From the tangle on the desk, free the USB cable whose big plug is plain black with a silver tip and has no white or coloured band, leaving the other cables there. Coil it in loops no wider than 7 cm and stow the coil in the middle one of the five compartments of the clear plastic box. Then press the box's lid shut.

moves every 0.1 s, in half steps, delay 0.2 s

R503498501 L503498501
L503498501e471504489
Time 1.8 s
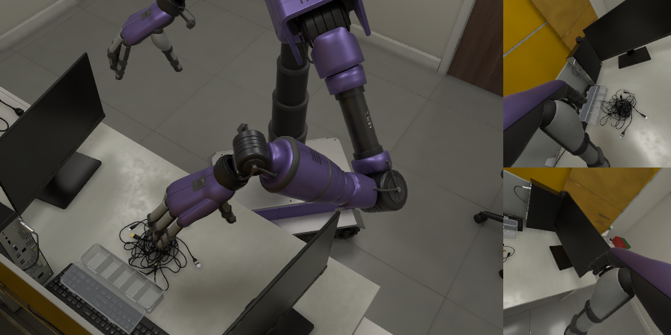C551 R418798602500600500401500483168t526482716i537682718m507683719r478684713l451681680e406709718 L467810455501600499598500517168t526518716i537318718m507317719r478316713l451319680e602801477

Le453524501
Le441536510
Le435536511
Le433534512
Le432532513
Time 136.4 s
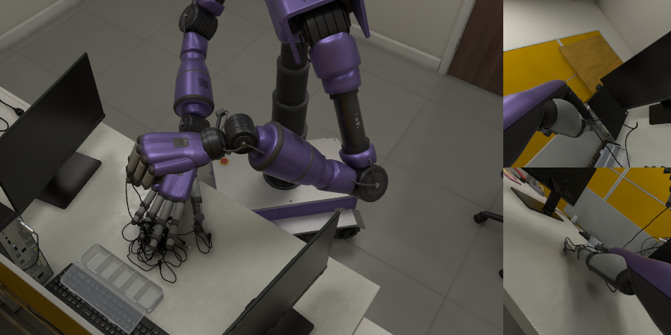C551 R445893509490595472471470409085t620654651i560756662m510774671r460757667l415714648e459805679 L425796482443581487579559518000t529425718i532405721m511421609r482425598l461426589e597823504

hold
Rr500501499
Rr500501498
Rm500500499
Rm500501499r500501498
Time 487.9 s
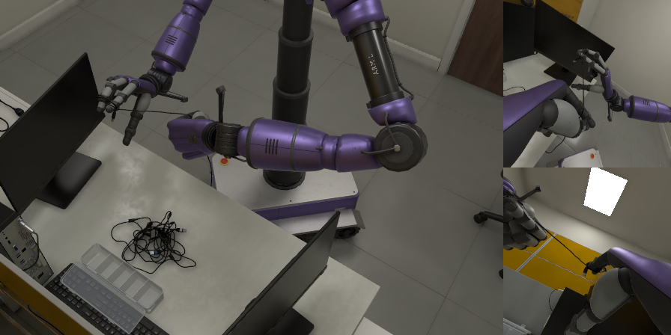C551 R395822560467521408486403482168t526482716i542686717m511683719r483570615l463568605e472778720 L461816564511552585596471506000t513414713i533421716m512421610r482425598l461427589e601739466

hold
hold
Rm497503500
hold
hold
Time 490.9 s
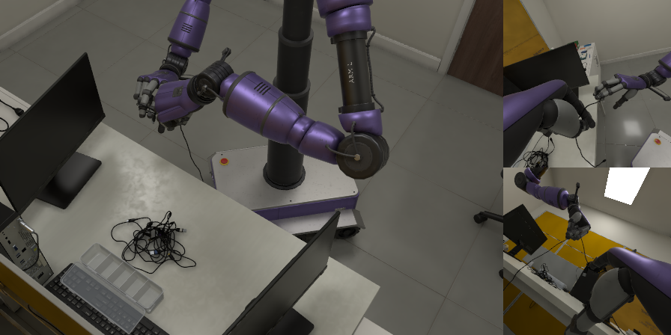C551 R419869608482547414484412455168t526482716i541685717m511683719r483570615l463568605e479780755 L448820568508597524598497480000t513414713i533422716m512421610r482425598l461427589e578755472

R594530512499500469500m498502500e529512502 L460498522499516507500
R598516503497500470500 L462498521503516505500
R598504495498498471500 L463496521506514506500
R600492490496498472500i503505498 L467496519508514507500
R596482487493500472500 L470496519510514506500
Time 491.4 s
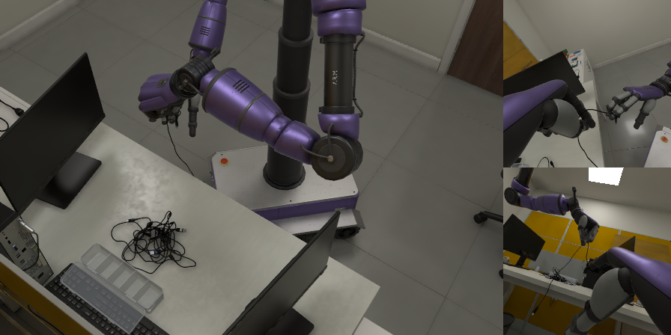C551 R445876610496549413460419457168t526482716i541685718m511683719r483570615l463568605e491783762 L436820573507598520594500465000t513414713i533422716m512421610r482425598l461427589e563758474

R593472482493498472500m499502500 L471496518514512504500
R587462479494498473500i502504498 L472498520517512502500
R579450477492496477500e511498515 L472498520520510503500
R574440477490496478500e504498511 L474498519523508503500
R564432476488494479500m499502499 L474496519527508503500
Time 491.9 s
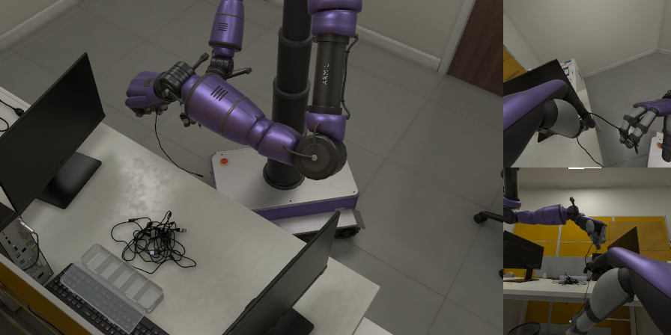C551 R472866603510543410439432460168t526482716i542684718m511683720r483570615l463568605e502785770 L428820580509595531587507452000t513414713i533422716m512421610r482425598l461427589e553757474

R557426475487494480500i502506497 L474496519531508501500
R545422477484492484500i502507497 L475498516533506502500
R535422480482490489500 L478498517535504501500
R521426484480488493500i502507497m498502499 L481498515535502501500
R514434483479486496500i502507497 L483498514537500500500
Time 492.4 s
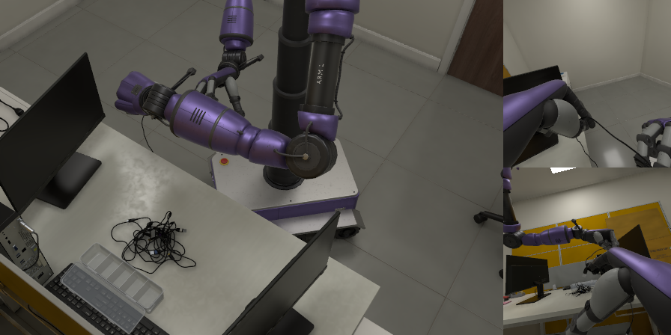C551 R484848598520533408431438463168t526482716i542685718m511683719r483570615l463568605e504784775 L422819586513585552583519447000t513414713i533422716m512421610r482425598l461427589e549759476

R507442487476484502500 L486500512537498500500
R504446486475484509500 L490500510535496501500
R502456487474484515500 L496498509532494500500
R503460485473484517500m499501500 L499500507529494498500
R502468483474484519500 L503500505524494498500
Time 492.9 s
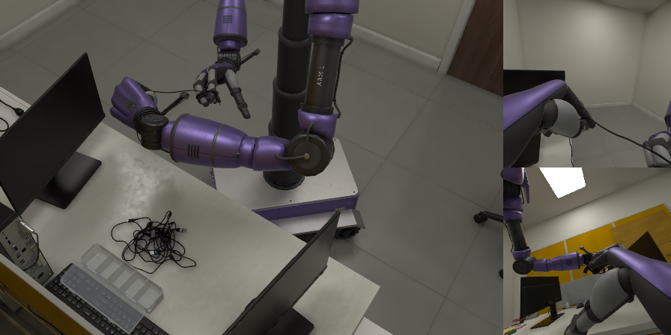C551 R486830593530513406439426470168t526482716i542687717m511684719r483570615l463568605e494783769 L418817591512562578583537458000t513414713i533422716m512421610r482425598l461427589e551770489

R501472481473484522500 L507500501517492497500
R501472481474486524500e447496410 L512500498511492496500
R502468478477488524500i502505498 L518500495507490496500
R502462476478492526500i502504498m499500501 L523500492502490495500
R501452477479494528500 L530500488494488494500
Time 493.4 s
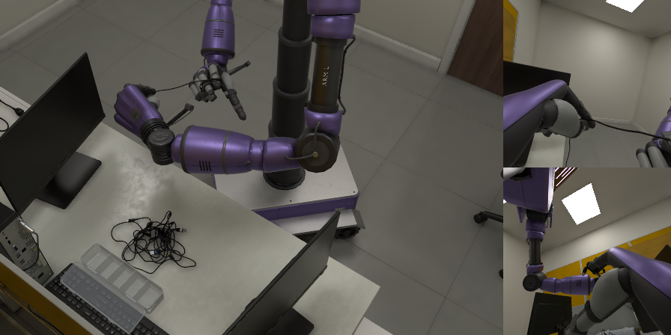C551 R487821589539498408458410484168t526482716i542687717m511684719r483570615l463568605e484783751 L420816592507552585586540469000t513414713i533422716m512421610r482425598l461427589e559775496

R498434480482498526500 L538498481486486492500
R493416488485502522500 L544500476480484488500
R483408498492504514500 L545498475477482488500
R472406507495506507500m499502499e461478533 L546500476477484488500
R457412513497506499500i502507497 L543498478478486489500
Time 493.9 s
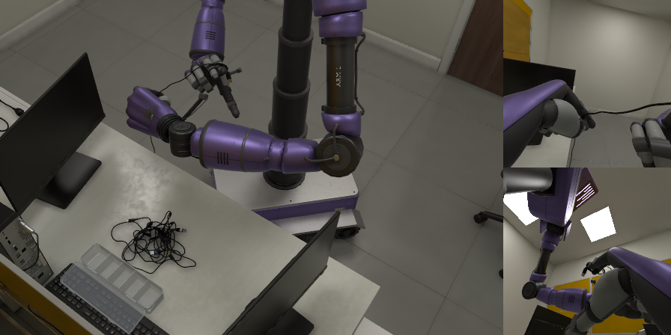C551 R485803585539494408475403496168t526482716i542684718m511682720r483570615l463568605e477781748 L428817586501563578593528476000t513414713i533423716m512421610r482425598l461427589e572764481

R448420513499506494500 L538498479480486488500
R437428510501506490500m500503499 L538498479482486489500e502470471
R427434509503508489500i502507497 L539500480484486488500e513492495
R416448506504510486500 L540502482488486486500
R410460502505512484500 L538502481490486487500
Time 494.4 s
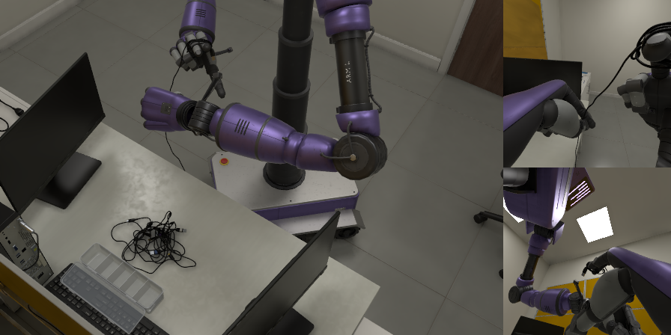C551 R470783587534496406471405494168t526482716i542685717m511683719r483570615l463568605e470774761 L438817579497576565598514488000t513414712i533423716m512421610r482425598l461427589e581750468

R406476495505514481500 L538504479492486486500
R405486489507516480500 L540504478497486486500
R407504481510518481500m499503499e495502482 L542506477503486485500
R409514473509522483500e503510473 L542506477507486484500
R419530465508526486500i501505497e519522460 L539506476512488484500
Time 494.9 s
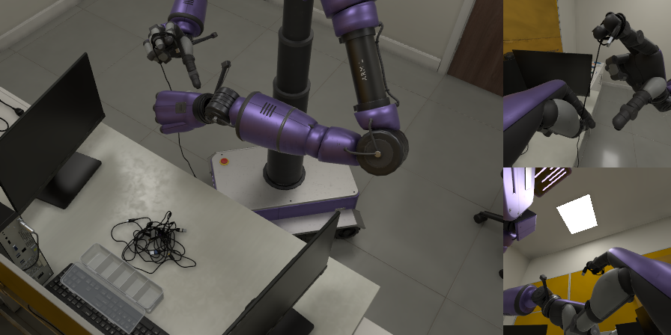C551 R445778585524499403454412490168t526482716i542686717m511682719r483570615l463568605e467772764 L448817572496579561600503503000t513414712i533423716m512421610r482425598l461427589e596750473

R426540459510528490500 L537506477516490484500
R436548451509528495500 L534506479519490485500
R442552445509530500500i501506497 L531506482522492486500
R447556442509528504500m499504500 L527506483522496486500
R451558441509528509500m499505500 L522504483520498487500
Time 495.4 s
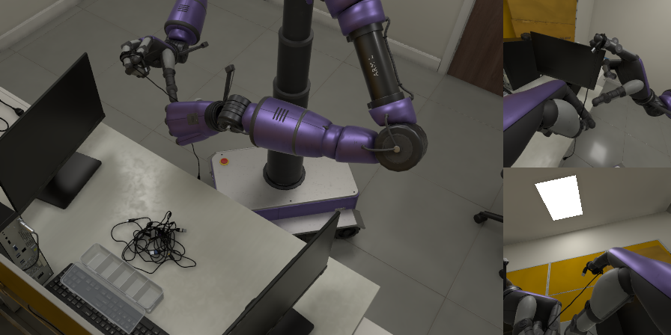C551 R423791571503505400446416494168t526482716i542685717m511682719r483570615l463568605e473778752 L457817567499568574598487513000t513414712i533423715m512421610r482425598l461427589e603742469

R449560441512526514500i501507497 L519504485521498488500
R452560447514524517500m499504499 L517502486519498489500
R454558464516522521500 L516502487517500490500
R456556479518522524500 L512502489514502492500
R456552495521518525500 L509500492510502494500
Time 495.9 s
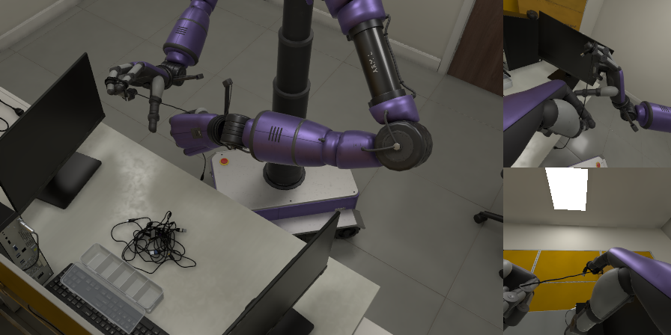C551 R410806558484510402459409497168t526482716i542686717m511683720r483570615l463568605e478781728 L461816565504555584596476511000t513414712i533423715m512421610r482425598l461427589e600732460

R459546505521514525500 L506500494506504494500
R462540514522510522500m498503499 L503500498501504497500
R469534522520508519500 L502500499499504498500
R479524523514504513500i500505497 L502500499498502501500
R487514521510502506500m498503499 L504500500497502502500
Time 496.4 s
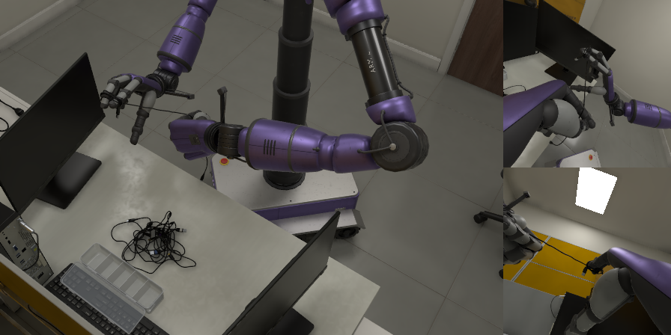C551 R398820560468521408483403484168t526482716i542687717m512684719r483570615l463568605e475779723 L461816564510550586595471506000t513414712i533423715m512421610r482425598l461427589e597732459

R494506515505500502500
R498500508503500498500
Rm497503499
hold
Ri500505498
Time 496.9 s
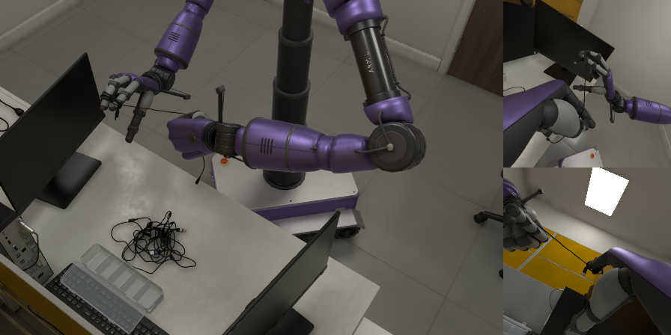C551 R397822562467523409486403481168t526482716i542686717m511683719r483570615l463568605e474779726 L461816564511552585596471505000t513413712i533423715m512421610r482425598l461427589e596732459

L504500500
hold
Ri500503498
Ri500502499
Ri500501499m499502500
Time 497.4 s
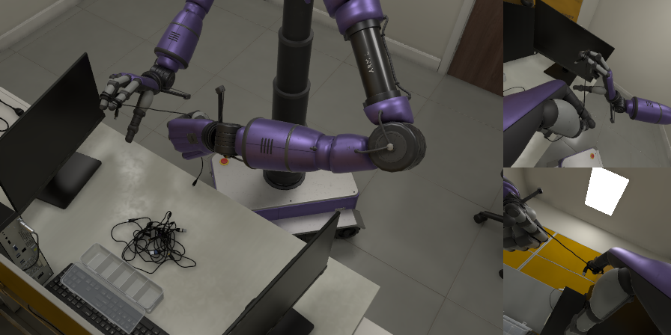C551 R397822562467523409486403481168t526482716i542688716m511684719r483570615l463568605e474779726 L461816564511552585596471505000t513414712i533423715m512421610r482425598l461427589e596732459

hold
hold
Ri501504498m498503500
hold
Ri501505498
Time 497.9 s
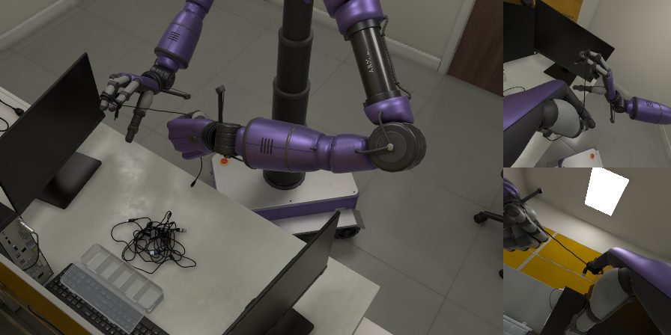C551 R397822562467523409486403481168t526482716i541684718m511682720r483570615l463568605e474779726 L461816564511552585596471505000t513414712i533423715m512421610r482425598l461427589e596732459

Ri501506497m498504499
hold
Ri501506497m498504499
Rm498504499
hold
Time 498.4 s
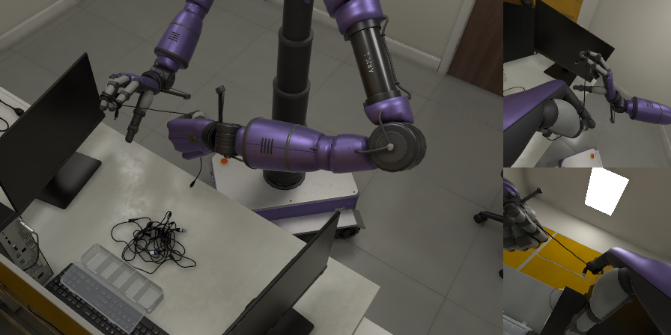C551 R397822562467523409485403481168t526482716i541685717m511683720r483570615l463568605e474779726 L461816564511552585596471506000t513414712i533423715m512421610r482425598l461427589e596732459

hold
Ri502506497m498504499
hold
R500504509503500501500 L507500501498500501500
R497510520506500506500i501506497m498504499 L509500500495502503500
R499522539511500512500e473486513 L512500500489506504500
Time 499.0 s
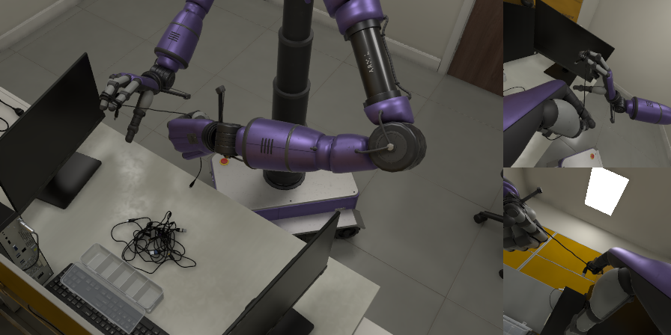C551 R397822562467523409486403480168t526482716i542685717m511683720r483570615l463568605e474779726 L461816564511552585596471506000t513414712i533423715m512421610r482425598l461427589e596731459

R503532558515498515500 L514502501482508505500
R509540573517496514500 L515500503475508509500
R516544578518494511500 L516500505470510512500
R521546578515492506500 L513500507468512513500
R522546572512492500500 L506500506468512513500
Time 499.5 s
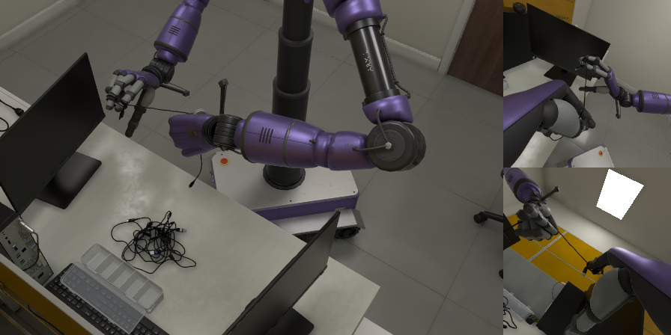C551 R398830575463531412499406467168t526482716i542686717m511683719r483570615l463568605e472778742 L463817563513564575597477503000t513413712i533423715m512421610r482425598l461427589e594727456

R522552568510492497500 L497500506468510513500
R523554565508494493500 L491500509470512512500
R526558563506494490500 L484500512471514514500
R530562561506494485500i500503498 L475500512472514516500
R535568558504494482500 L467498514472514516500
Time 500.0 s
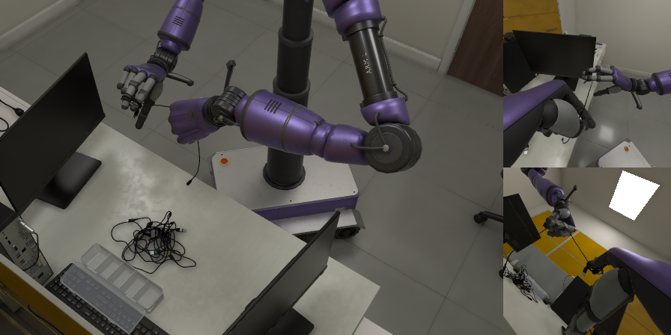C551 R405846594468541414501410457168t526482716i542688716m511684719r483570615l463568605e473777756 L462819564513586549599488496000t513413712i533423715m512421610r482425598l461427589e591736461

R542572554503494480500i500502499m498502499 L461498517474516515500
R552574549502494476500 L456496520478518514500
R564570540501496474500e508508482 L452496520483518514500
R573560532501498472500i501501499 L452496520486518512500
R583552525500498470500m498502500 L454496521491518509500
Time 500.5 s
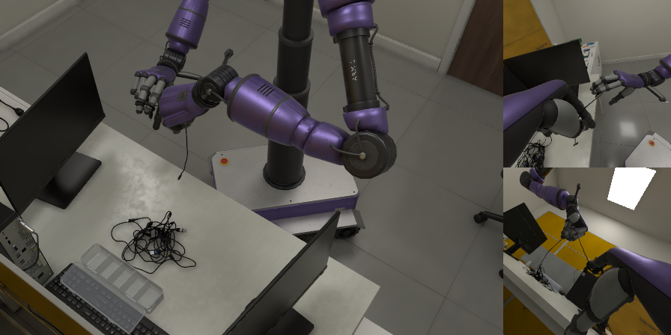C551 R418864607480547414487412455168t526482716i541687717m511684719r483570615l463568605e478779759 L450820567508596526598496483000t513413712i533423715m512421610r482425598l461427589e578750468

R590540514499498469500 L454494521496518509500
R597528505499500469500 L454496521500518509500
R598512495499500469500 L457498522504516507500
R598502491497500470500i503505498 L462496521506514506500
R597488485495500471500i503506497m499503499e527508508 L464494522508514507500
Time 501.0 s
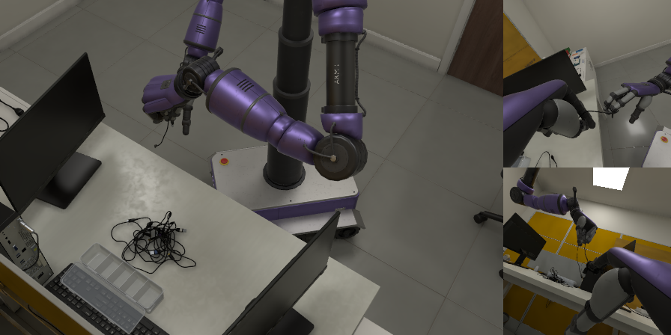C551 R440874610493549413465417456168t526482716i541684718m511682719r483570615l463568605e489783763 L439820572507598520595500467000t513413712i533424715m512421610r482425598l461427589e562754470

R596480483493498472500 L465496520512514505500
R589466480493498472500m499503499 L470498519515512503500
R584456478493496474500i503506497 L470498519518512504500
R578442475491496475500 L471496521523510503500
R569436475490496478500i503507497 L471496521524510502500
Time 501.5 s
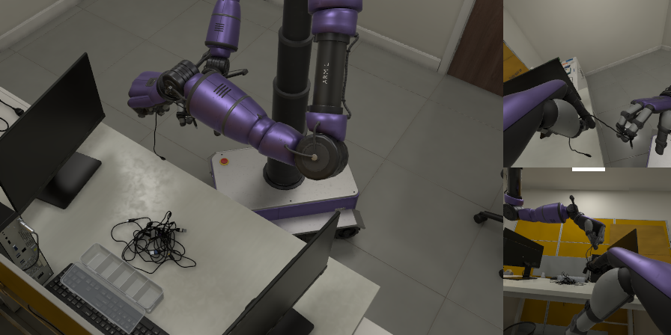C551 R465869605507545411442429460168t526482716i541684718m511683719r483570615l463568605e500784770 L430820578509596527589505455000t513413712i533424715m512421610r482425598l461427589e552754470

R560428476487494480500 L472498520529508502500
R548422475484492484500m499503500 L472498520533506502500
R537424479483490486500 L476498518535504501500
R527428483482488492500e449492487 L478496517536504503500
R517434486478486498500 L481498515536502503500
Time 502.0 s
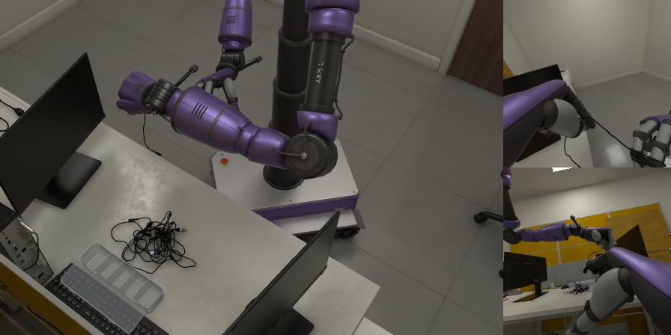C551 R483848597519533408431438463168t526482716i542686717m511684719r483570615l463568605e504784775 L422819586513585551583518448000t513413712i533424715m512421610r482425598l461427589e547755472

R508440486476486502500 L485500515537500500500
R505448488474484507500 L489500513534498499500
R505454488473482513500 L493498513534496499500
R504460486472482516500m498501500 L497498511530494500500
R502466483474482519500 L502500508525494500500
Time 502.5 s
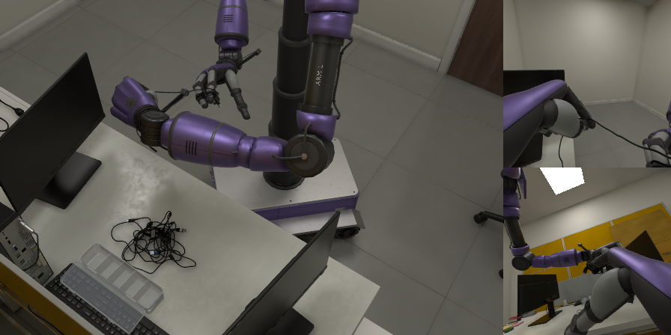C551 R486833594528517406436430468168t526482716i542686717m511684719r483570615l463568605e493783769 L418818590513567573582534454000t513413712i533424715m512421610r482425598l461427589e550767485

R501472481475484521500 L506498503518492499500
R500472479476488523500i502505497 L513500502512492498500
R504470479477490524500 L517498497507492496500
R503464477478492526500m499501499 L522498494503492496500
R501452477478494526500i501505497 L529500486494488494500
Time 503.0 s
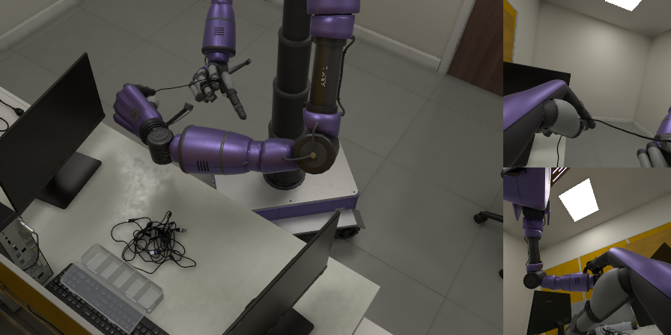C551 R487822589538500407456412482168t526482716i542686717m511683720r483570615l463568605e485783751 L419816592508552585586540468000t513413712i533424715m512421610r482425598l461427589e558773493

R496436477481498527500 L539500483488486491500
R489420485485500522500e455480486 L545498477482484487500e526448433
R482408496490504515500e457478513 L546498476477482488500e518430417
R469412506i502507497 L542498477475484489500
R462418510498506501500 L541500479478486489500
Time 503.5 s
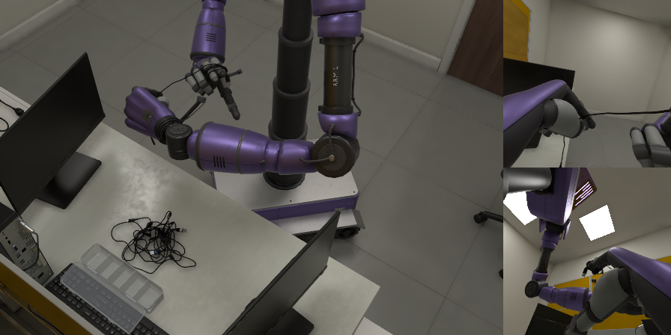C551 R485806585539494408475403496168t526482716i541685717m511682719r483570615l463568605e477780747 L427817587502560580592530475000t513413712i533424715m512421610r482425598l461427589e570760477

R451426511500506496500m499503500 L538498479481488490500
R447436511500508491500 L538498481485488490500
R437442510501508490500 L535498485487488489500e518508508
R426450507504508486500 L537500484487488489500e535534533
R412458503505510484500 L538502481488486486500
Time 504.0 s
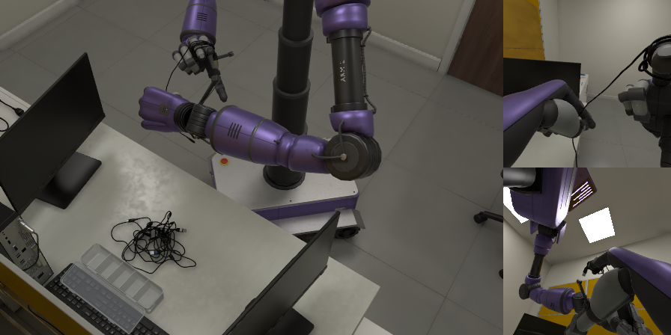C551 R473787586535495406473404495168t526482716i542686717m511684719r483570615l463568605e471775760 L437818580498574567598516485000t513413712i533424715m512421610r482425598l461427589e577746464

R405474498506512483500m499501499 L540504478489484485500
R406486491507516480500e486492496 L542504477494484485500
R406500484511518478500i502505498e498500488 L543504474500484484500
R411516476512522480500e512512480 L543504474506484483500
R419530465511526482500i502504498e523522464 L541504475512486484500
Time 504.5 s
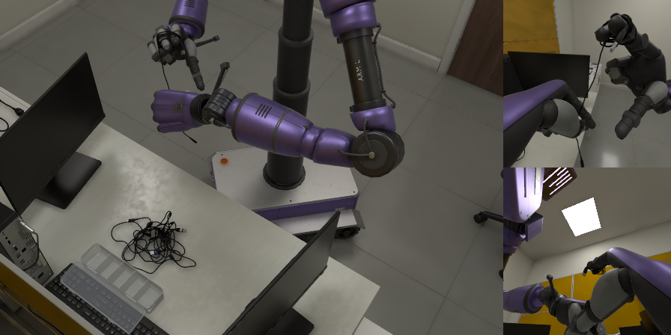C551 R449779585526498404457410491168t526482716i542686717m511683719r483570615l463568605e467772764 L446817573496579561600504500000t513413712i533424715m512421610r482425598l461427589e594748471

R427542456509528488500 L540504478516488484500
R438548447509530495500i501503498 L536504478521490484500
R444554444509530500500i501504498m499502500 L532506480522494483500
R450556439509530504500 L527504483522496486500
R452556435512528509500m499503500 L521502484521496488500
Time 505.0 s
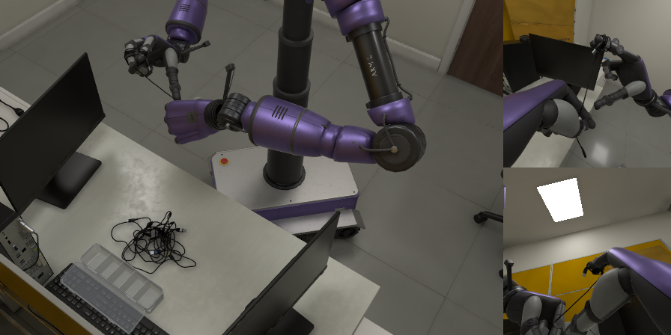C551 R426791573505504400446416494168t526482716i542684718m511682719r483571615l463568605e474778751 L457817568499569573598488513000t513413712i533424715m512421610r482425598l461427589e602739466

R454558439512526514500i502507497 L519500485519498489500
R455562447514524517500m498504500 L516500484519500489500
R456562463517524522500 L514500488515500489500
R456556479518522524500i502507497m498503499 L510500490513502490500
R459552493521518525500 L509498495509504492500
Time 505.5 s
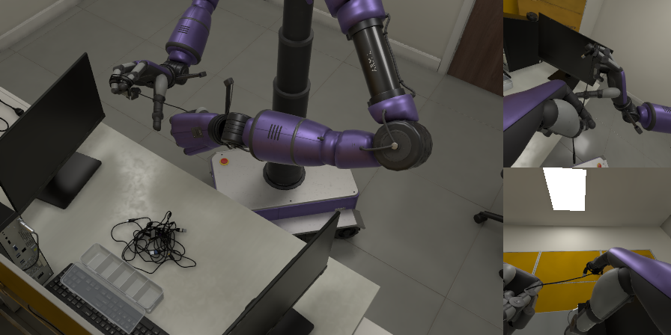C551 R413806559486510401456410497168t526482716i542685717m511683720r483571615l463568605e479781728 L461816565503555583597477512000t513413712i533425715m512421610r482425598l461427589e597728457

R463548503521514525500 L504498495505504497500
R467540514522510522500 L501498497501504497500
R475532521521506521500 L501500497497504499500
R485520522515504515500 L502500499496504500500
R494512517509502509500 L503498501
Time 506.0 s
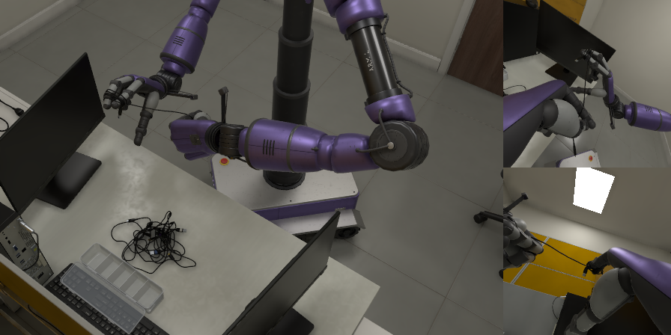C551 R401820559470520407479403486168t526482716i542686717m511684719r483571615l463568605e477780723 L461816564509550586595471507000t513413712i533425715m512421610r482425598l461427589e595729457

R500506509
Ri502504498
hold
hold
hold
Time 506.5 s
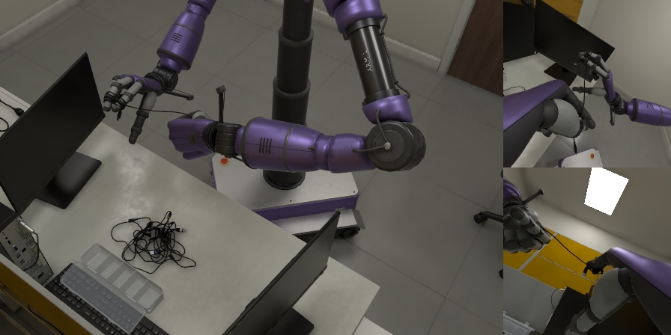C551 R399823562467523408485403481168t526482716i542686717m511683719r483571615l463568605e476780725 L461816564510552585596471506000t513413712i533425715m512421610r482425598l461427589e594728456

R500504512503500505500m498502499 L504500500497502502500
R499512523509500511500e474488499 L506500499495504503500
R501524543513500516500i501505497e472488523 L510498501489506504500
R505532559516498516500 L515498503481508506500
R515540572518496515500 L517500502473510508500
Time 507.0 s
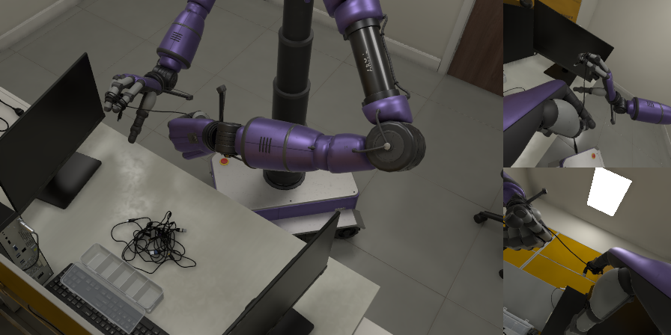C551 R399825565465526410490403477168t526482716i542685717m511682719r483571615l463568605e474779731 L462816563511554583596473505000t513413712i533425715m512421610r482425598l461427589e593727455

R521542575516494512500i502506497 L514500504469510510500
R525544573513492507500 L507500505467512511500
R525544569510492501500 L502498508468512513500
R526546563510492497500m498503500 L494500510470512512500
R527550561509494495500 L488500511470512512500
